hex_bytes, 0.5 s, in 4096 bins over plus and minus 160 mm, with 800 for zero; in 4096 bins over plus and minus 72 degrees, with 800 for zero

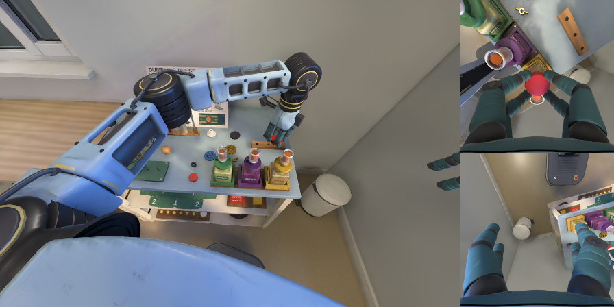R 408 219 98, 0 100 0, -95 0 31, 112, tips 19 -66 131, 19 66 131, -19 66 131, -19 -66 131. L 159 396 349, 0 100 0, 69 0 73, 17, tips 19 17 130, 19 -17 130, -19 -16 130, -19 17 130. Base. Head 18 54. Camera 632, 0 81 59, 100 0 0

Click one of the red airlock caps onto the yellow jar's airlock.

8008008008008008000008008008008008008008008008008008008005CD7F6890800800800FAC800800800800800800800800800800800800800800800800800
